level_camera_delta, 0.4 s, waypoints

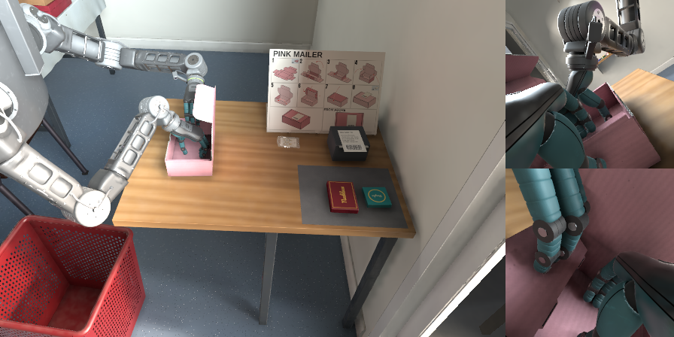R -188 844 954, 0 100 2, 100 0 7, 39, tips 10 17 124, 21 71 125, 4 71 125, -12 73 122. L -206 796 1054, 1 89 -45, -3 45 89, 37, tips 15 -21 125, 21 -73 125, 4 -73 126, -13 -73 122. Base. Camera 861, 2 70 72, 100 -2 0

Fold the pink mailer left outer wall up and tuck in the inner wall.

R496518499499500499485t515512499i501504501m499503502r500500500 L498512497535501502499t500499500i500501500m500502499 B500500500
